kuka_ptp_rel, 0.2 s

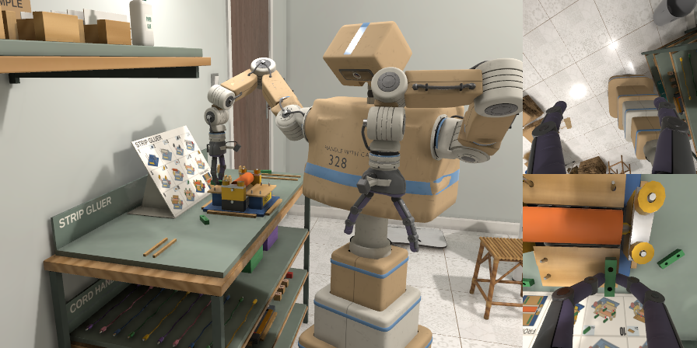R joints 43 135 -60 127 -62 20 73, 104 -567 926, 0 0 -100, 92 40 0, 10, tips 0 -13 145, 0 14 146. L joints 125 26 -106 100 -84 29 -109, 391 219 995, 0 0 -100, 0 -100 0, 126, tips 0 75 146, 0 -74 147. Torso joints 441. Base. Camera 1228 627 1354, -73 -64 -24, -66 75 -1

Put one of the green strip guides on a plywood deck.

R: PTP_REL {A1 -0.01, A2 -0.11, A3 -0.15, A4 -0.12, A5 0.07, A6 -0.11, A7 -0.08}
R: GRIP(0.0)
